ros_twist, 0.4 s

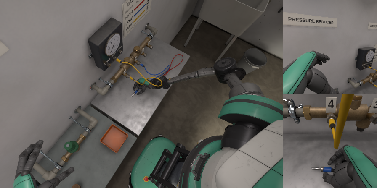R 492 -277 15, 19 53 -82, 94 -34 -1, 13, tips 15 27 125, 15 67 125, 7 43 74, -10 40 66, -21 39 60. L 458 224 488, 21 -73 -65, -91 9 -40, 96, tips 15 12 123, 21 -106 124, 4 -106 125, -13 -107 122, -28 -104 102. Base. Camera 273 119 990, 17 -37 -91, -83 -55 7

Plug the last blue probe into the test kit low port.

right_twist: {linear: {x: -0.001, y: -0.002, z: -0.017}, angular: {x: 0.00, y: 0.00, z: 0.00}}
right_gripper: {position: 0.005}
right_thumb: {thumb_x: -0.001, thumb_y: 0.013, thumb_z: 0.000}
right_index: {index_x: 0.000, index_y: -0.013, index_z: 0.000}
right_middle: {middle_x: 0.000, middle_y: 0.000, middle_z: 0.000}
right_ring: {ring_x: 0.000, ring_y: 0.000, ring_z: 0.000}
right_little: {little_x: 0.000, little_y: 0.000, little_z: 0.000}
left_twist: {linear: {x: 0.000, y: 0.000, z: 0.000}, angular: {x: 0.00, y: 0.00, z: 0.00}}
left_gripper: {position: 0.096}
left_thumb: {thumb_x: 0.000, thumb_y: 0.000, thumb_z: 0.000}
left_index: {index_x: 0.000, index_y: 0.000, index_z: 0.000}
left_middle: {middle_x: 0.000, middle_y: 0.000, middle_z: 0.000}
left_ring: {ring_x: 0.000, ring_y: 0.000, ring_z: 0.000}
left_little: {little_x: 0.000, little_y: 0.000, little_z: 0.000}
cmd_vel: {linear: {x: 0.000, y: 0.000}, angular: {z: 0.000}}
